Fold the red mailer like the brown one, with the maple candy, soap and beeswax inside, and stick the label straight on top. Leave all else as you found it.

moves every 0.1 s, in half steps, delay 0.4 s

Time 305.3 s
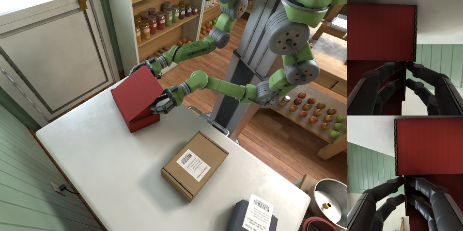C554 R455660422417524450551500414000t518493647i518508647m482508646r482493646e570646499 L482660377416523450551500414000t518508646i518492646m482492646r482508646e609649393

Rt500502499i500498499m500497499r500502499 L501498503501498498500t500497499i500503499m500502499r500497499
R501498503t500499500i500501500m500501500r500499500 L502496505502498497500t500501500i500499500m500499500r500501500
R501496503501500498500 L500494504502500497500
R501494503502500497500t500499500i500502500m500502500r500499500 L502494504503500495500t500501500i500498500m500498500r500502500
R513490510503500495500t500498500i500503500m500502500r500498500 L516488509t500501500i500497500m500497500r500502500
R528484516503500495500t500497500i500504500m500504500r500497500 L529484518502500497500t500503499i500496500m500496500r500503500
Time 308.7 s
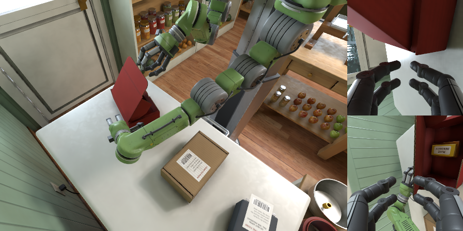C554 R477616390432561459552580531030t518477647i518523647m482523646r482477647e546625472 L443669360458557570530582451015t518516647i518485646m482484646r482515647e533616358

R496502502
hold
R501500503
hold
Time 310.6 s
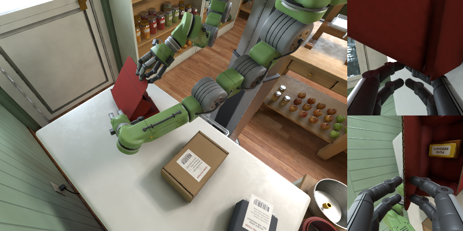C554 R473625388432561460553579531010t518489647i518514647m482515647r482485647e546628472 L443671369459558571529582450000t518506647i518492647m482491646r482507647e534620363

R503500502499500502500t500504498i500497498m500498499r500501499 Li500506498m500505498r500494498
R510508506491500516500t500510495i500489495m500490496r500508496 Lm500505498
R516516512483500530500t500516493i500479491m500481492r500516492 Lt500496498r500495498
R520522514479500537500t500519490i500475487m500476488r500521488 Lt500497498i500505498m500504498r500496498
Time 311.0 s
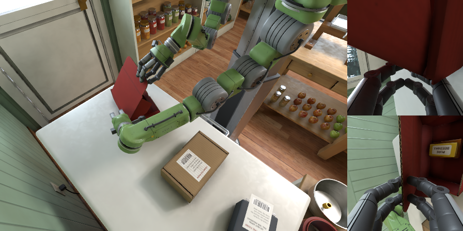C554 R473626388432561460553579531001t518493648i518510648m482510647r482491647e545630471 L444671370459558571529582450000t518505647i518493647m482493647r482506647e535620363

R518524513477502537500i500477488m500478489r500521489
R515524511477500537500m500479489 Li500506497r500495497
R510526510478500538500i500478489 Lt500496498m500505498
R508530509478500538500
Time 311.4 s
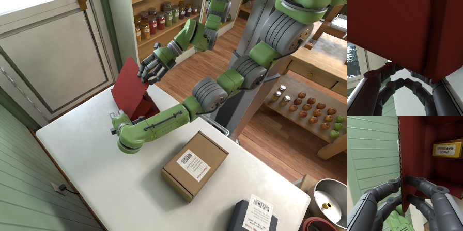C554 R474627389426551457544586526000t518494647i518508646m482508646r482493646e549635476 L444671369459557571529582450000t518505647i518493647m482492647r482505647e535620363

R508532507478500538500
R504534505478500538500
R502534501477500537500 Lt500491495i500513493m500513494r500487494
R499534497481500530500i500479489m500481490r500522488 Lt500485492i500521488m500521489r500479489
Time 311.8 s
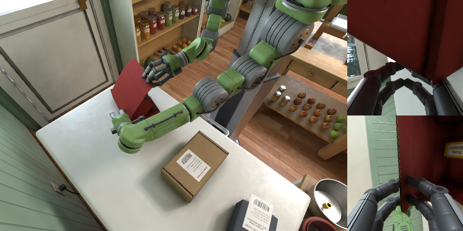C554 R477631391416522451519598511000t518494648i518508646m482508646r482493646e554644490 L444671370459557571529582450000t518506647i518493647m482492647r482505647e535620363

R498534496486500524500 Lt500483491i500523487m500522488r500477487
R496532495488500521500 Lm500522488
R494530494490500517500 Li500523488
R490528494491500516500 L503500502
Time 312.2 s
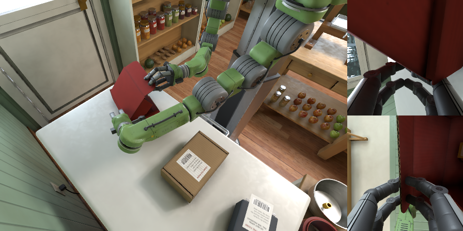C554 R479636392414490450492600495000t518494648i518507646m482507645r482493646e557652496 L444671370459557571529582450000t518505647i518494647m482493646r482505646e535620363

R490526494491500516500r500520490
R491524492
R489520491 Li500524487
R486518492
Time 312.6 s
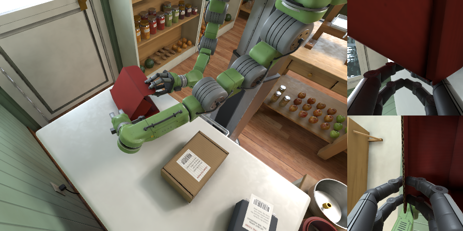C554 R478641392417472452476596486000t518495647i518507646m482507645r482494645e556657495 L443671370459557571529582450000t518504646i518494646m482493646r482504646e535620363

R484518491i500476487m500479489r500518491
R484518491
R484518491m500477488
R488514493
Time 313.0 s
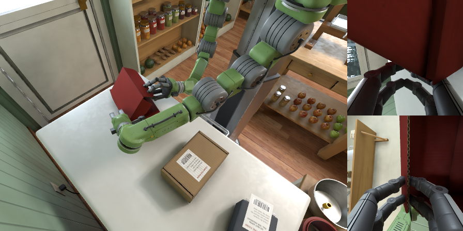C554 R476645390419464453468593482000t519495646i518508647m482508646r482495645e555659491 L443671370459557571529582450000t518504646i518494646m482493646r482504646e535620363

R493512496502500497500
hold
hold
Rt500516492i500474485m500475486
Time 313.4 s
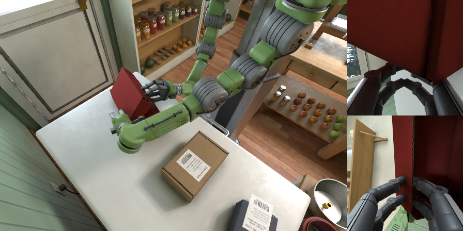C554 R473647389420463453468593482000t519496646i518510648m482510647r482494645e554659488 L443671370459557571529582450000t518504646i518494646m482493646r482504646e535620363

R500508500t500508496i500486493m500487494r500509496
R509508505t500501500i500499500m500499500r500501500
R514502508t500499500i500501500m500501500r500499500
R516494509t500499500i500502500m500502500r500498500
R516486509t500498499i500502499m500502499r500497500
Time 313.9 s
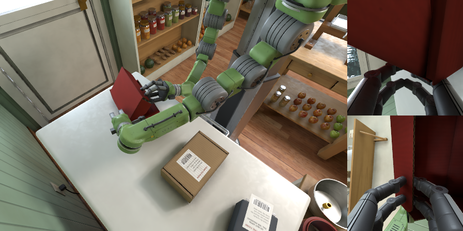C554 R473648388420462453468593481000t519496646i518510648m482510648r482494645e554659488 L443671369459557571529582450000t518504646i518494646m482493646r482504646e535620363

R516480509t500498499i500503499m500503499r500497500
R511480509502500497500t500491499i500507499m500507499r500490501
R509480508505500491500t500484499i500511499m500511499r500481501
R516478512510500483500t500477499i500514499m500515499r500474500
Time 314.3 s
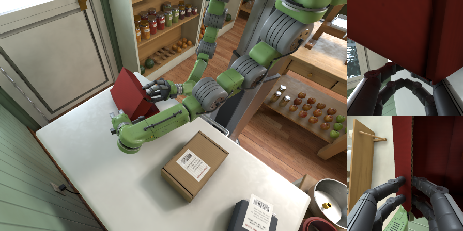C554 R475648390419464453469593482002t519493647i518512649m482511648r482493645e555659490 L443671369459557571529582450000t518504646i518494646m482493646r482504646e535620363

R529480518516500472500t500480500i500516499m500517500r500477500
R536480522520500465500t500485501i500516500m500516500r500484501 Lt500486493i500520489m500519490r500481489
R537478521522500462500t500493501r500493501 Lt500491496i500514494m500512494r500488494
R530472517524502458500r500500501e496474507 Lt500492497i500511495m500510496r500490496
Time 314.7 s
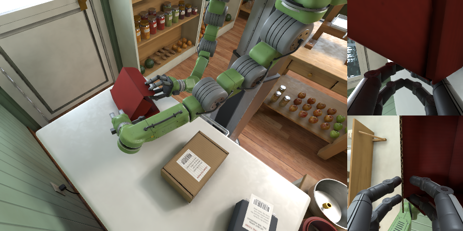C554 R478644391418468452472595484018t519484646i518518647m482518647r482483646e556658493 L444671370459558571529582450000t518504646i518494646m482493646r482504646e535620363

R521462512526500457500r500502500
R510454503527500456500
R498448496527500453500 Lr500489495
R497454494521498463500 Lt500490495i500514493m500513494r500487493
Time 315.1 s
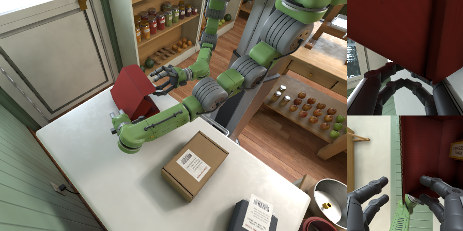C554 R484640395414495450496600497057t519462646i518536647m482536647r482460647e557652501 L444671370459557571529582450000t518505646i518494646m482493646r482504646e535620363

R499476497 Lt500488494i500516492m500515492r500485492
Lt500487493i500519490m500518491r500483490
Lt500486492i500521489m500520490r500481489
Lt500484492i500523488m500522489r500479488
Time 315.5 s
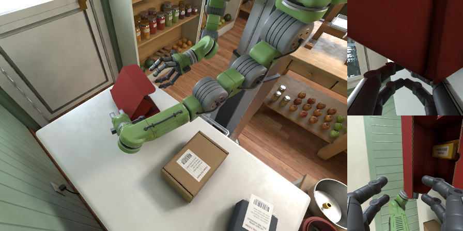C554 R486632396418533453528595516060t519462647i518538647m482538647r482462647e555645493 L444671370459557571529582450000t518505647i518494647m482493646r482504647e535620363

Lt500487493i500520489m500518490r500482490
Lt500494497i500510496m500508496r500492496
R504500500 Lt500498498i500505498m500503498r500497498
Li500504498r500497498
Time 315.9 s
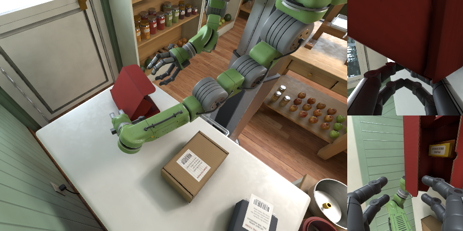C554 R486629396421541454535591521060t519462647i518538647m482538647r482462647e554643488 L444671370459557571529582450000t518504646i518494647m482493646r482504646e535620363

R503498502 Lm500503498r500497498
Lt500497498
Li500504498
R499498502502500497500
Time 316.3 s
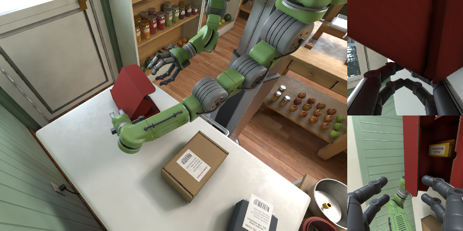C554 R486629396421540454535591521060t519462647i518538647m482538647r482462647e554643488 L444671370459557571529582450000t518506646i518494647m482492646r482505646e535620363

R488486498508496486500
R477474492515494474500
R466476483519496470500
R458486476519498470500
R457500474518500471500
R465512480516500472500
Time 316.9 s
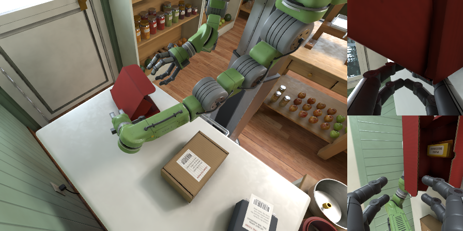C554 R485628396423545454539589523060t519462647i518538647m482538647r482462647e553642486 L444671370459557571529582450000t518506646i518493646m482492646r482505646e535620363

R482524492513500477500 Lt500497499
R497534501511500481500
R508536507509500484500 Lt500498499i500503499
R511538509512500484500e492502491
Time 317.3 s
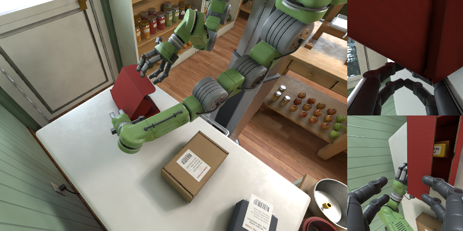C554 R477626391437567461557574536060t519462647i518538647m482538647r482462647e544632469 L444671369459557571529582450000t518506646i518493646m482492646r482505646e535620363

R511556509515500478500i500501500e486504488
R509572505517500473500
R502560501516500472500i500502500 Lt500493497i500510495m500510496r500491496
R496542500515500474500 Lt500488494i500517491m500516492r500484491
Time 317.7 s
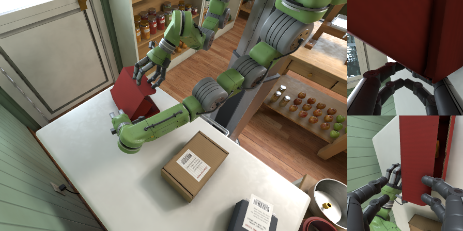C554 R475633390448579467567561542059t519462647i518537647m482538647r482462647e540627465 L444671370459557571529582450000t518506646i518493646m482492646r482505646e535620363

R494532499514500476500 Lt500485493i500520489m500520490r500481489
R493530496512500479500i500502500 Lt500484492i500522488m500521489r500479488
R488526493507500488500 Lm500521489
R483524490503500495500 Lm500521489
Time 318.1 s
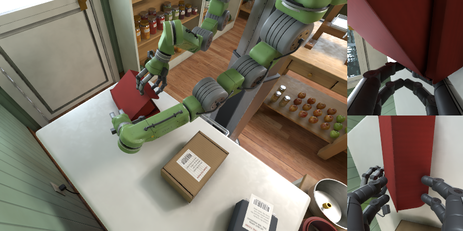C554 R477646391464591478577542548059t519462647i518537647m482538647r482462647e537626462 L444671370459557571529582450000t518506646i518494646m482492646r482505646e535620363

R481520489503500495500t500502500i500498500m500497500r500502500 Lt501488494i500518491m500517492r500483491
R481518489505500491500t500507499i500489499m500489499r500510499 Lt501489495i500516492m500514493r500485493
R486516492i500488499r500509499 Lt500491496i500514494m500513495r500487495
R492514498t500504500m500488499 Lt500489495i500516492m500515493r500485493
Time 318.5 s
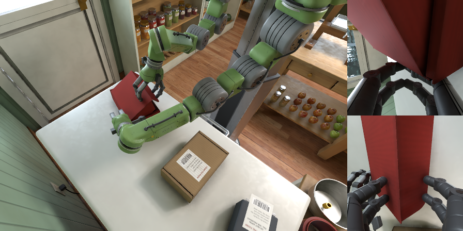C554 R475653390478597486582526551063t519461647i518541647m482540647r482461647e531622456 L444671370459557571529582450000t518504645i518494646m482494645r482504645e535620363

R497518501506500494500i500493499m500492499 Lt500490496i500514494m500513495r500487494
R499520502511500485500 Lt500492497i500512495m500510496r500490495
R504520505i500494499 Lt500491497i500513495m500512496r500489495
R510522510t500499500i500495499m500495499r500502501 Lt500489495i500515493m500514493r500486493
